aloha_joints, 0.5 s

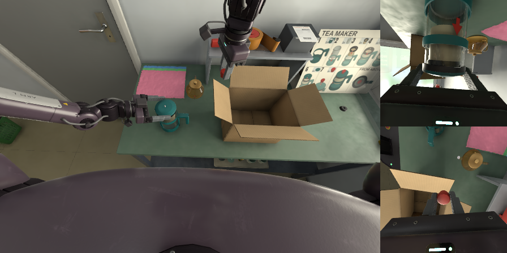R joints 127 22 -119 93 -73 31 -128, 519 -103 1084, 5 1 -100, 96 27 5, 28. L joints -66 126 11 113 36 20 75, 455 124 946, 32 -88 -34, 94 34 0, 90. Torso joints 741. Base. Camera 119 3 1432, 46 2 -89, 4 -100 0
[-1.150, 2.206, 0.190, 1.976, 0.634, 0.355, 1.305, 0.82, 2.223, 0.391, -2.073, 1.627, -1.273, 0.535, -2.230, 0.26, 0.741, 0.000, 0.000, 0.000]

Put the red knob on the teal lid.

[-1.145, 2.206, 0.188, 1.979, 0.632, 0.355, 1.307, 0.73, 2.206, 0.072, -2.051, 1.536, -1.162, 0.639, -2.598, 0.18, 0.740, 0.000, 0.000, 0.000]
